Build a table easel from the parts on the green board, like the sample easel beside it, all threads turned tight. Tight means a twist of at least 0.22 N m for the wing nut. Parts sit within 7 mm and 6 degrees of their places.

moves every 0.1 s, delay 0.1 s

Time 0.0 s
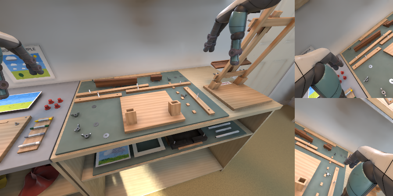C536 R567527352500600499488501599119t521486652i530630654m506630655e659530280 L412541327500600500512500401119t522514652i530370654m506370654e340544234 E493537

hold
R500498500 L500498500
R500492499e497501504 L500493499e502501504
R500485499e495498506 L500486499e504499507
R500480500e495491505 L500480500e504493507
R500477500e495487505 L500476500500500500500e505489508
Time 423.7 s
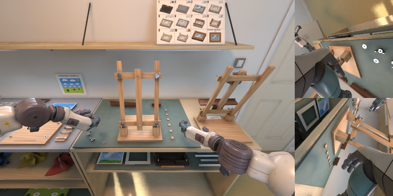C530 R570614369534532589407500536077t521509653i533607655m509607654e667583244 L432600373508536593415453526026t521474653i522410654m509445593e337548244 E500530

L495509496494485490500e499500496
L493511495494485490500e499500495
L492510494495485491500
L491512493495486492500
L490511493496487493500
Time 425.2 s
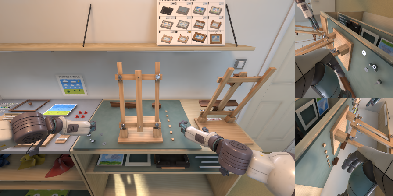C530 R570614370534531589407499536078t521509653i533607655m509607654e666583244 L423610368481551584403478492026t521474653i522410654m509445593e335551239 E500530

B554507506
B558507507
B556506506
B548506506
B536505504
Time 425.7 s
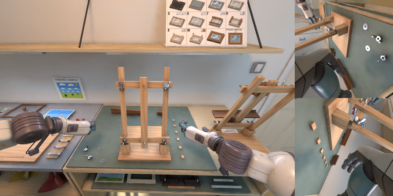C530 R570615369534532588407500536078t521509653i533607655m509607654e667583240 L424611367482552583403479492026t521474653i522410654m509445593e336551235 E500530

B522503502
hold
hold
hold
hold
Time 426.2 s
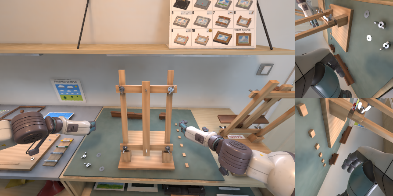C530 R570615369534532589407500536078t521509653i533607655m509607654e666583244 L423611367482552583403479492026t521474653i522410654m509445593e336551239 E500530

hold
hold
hold
hold
hold
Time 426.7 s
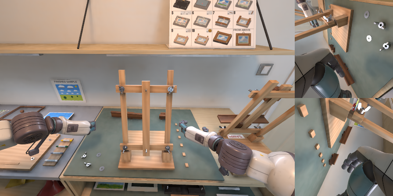C530 R570615369534532589407500536078t521509653i533607655m509607654e667583243 L424611367482552583403479492026t521474653i522410654m509445593e336551238 E500530

hold
R509502507498504499500
R519504516497509497500
R523505525495513497500
R520507532494516497500
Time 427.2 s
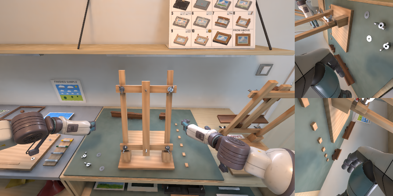C530 R576616373542533584410503543078t521509653i533607655m509607654e666583245 L423611367482552583403479492026t521474653i522410654m509445593e336551239 E500530

R512506540493518497500
R503506546492518498500e466522552
R492505551491516500500e459520558
R484505554490515502500e453518560
R477504553490512505500e450514558
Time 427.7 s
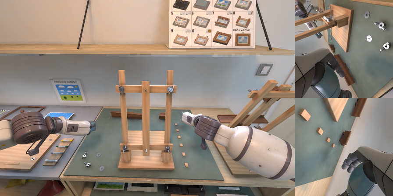C530 R579620395565543562427514567078t521509653i533607655m509607654e651593267 L423611367481552583403479492026t521474653i522410654m509445593e336551238 E500530

R474502551491510506500e450507553
R471502549491507507500
R469501548490504509500
R468502546489501511500
R467501543489499512500
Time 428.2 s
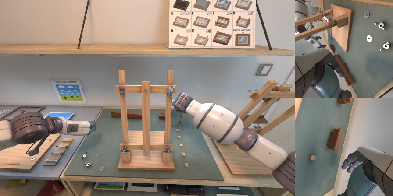C530 R565622421566562543435518574078t521509653i533607655m509607654e625597295 L423611367481552583403479492026t521474653i522410654m509445593e336551239 E500530

R468500537488496513500
R470499531488494513500
R474499523488492513500
R478499515489491513500
R483499507489490513500
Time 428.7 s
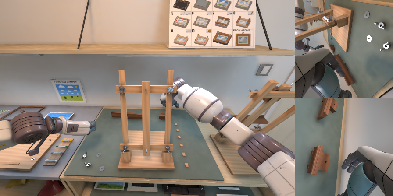C530 R549624437546583531425518563078t521509653i533607655m509607654e605591311 L424611367482552583403479492026t521474653i522410654m509445593e336551238 E500530

R486498502489490512500
R489499497489489511500
R491499493489488511500
R492500490489488510500
R494501489489488510500
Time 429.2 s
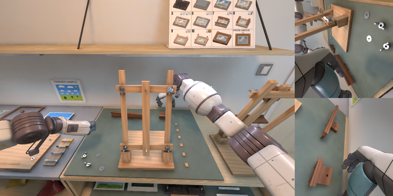C530 R540624435520596519409511541078t521509653i533607655m509607654e597587316 L423611367482552583403479492026t521474653i522410654m509445593e336551239 E500530

R496503488489487509500
R497505488489487509500
R499507490490488508500
R500507493491489506500
R500507496494491504500
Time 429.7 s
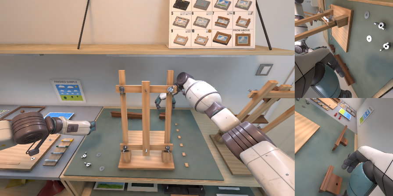C530 R538626429503600505402502520078t521509653i533607655m509607654e592585318 L423611367482552583403479492026t521474653i522410654m509445593e336551238 E500530

R500505498496494503500
R500504499
hold
R501500500499500500500
hold
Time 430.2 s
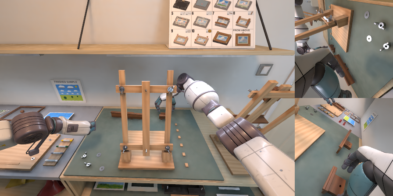C530 R538628428499600500401499512078t521509653i533607655m509607654e587583320 L423611367482552583403479492026t521474653i522410654m509445593e336551238 E500530

hold
R497507501500499499500
R496513501501498499500
R496518501
R499520500500499500500
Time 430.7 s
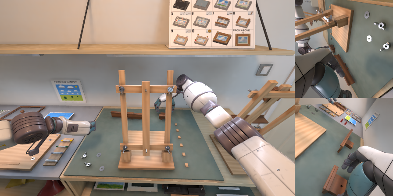C530 R537632428499600500401499510078t521509653i533607655m509607654e585583321 L423611367482552583403479492026t521474653i522410654m509445593e336551239 E500530

R500521500
R500520500
R500515500
R500509500
hold
